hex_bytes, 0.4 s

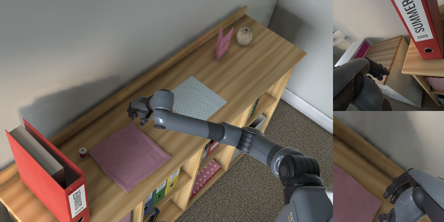R 20 1351 1031, 1 100 0, -71 1 71, 30, tips 17 23 124, 26 70 124, 6 70 125, -15 70 121. L -25 1247 446, 0 100 0, 100 0 3, 96, tips 17 13 122, 29 -106 123, 6 -107 125, -18 -107 121. Camera 1421, 8 78 62, 100 -10 0

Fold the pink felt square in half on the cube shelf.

87E8919AB7D17F181AB08800800800800800800800800800800800800800800800800800800000800800800800800800800800800800800800
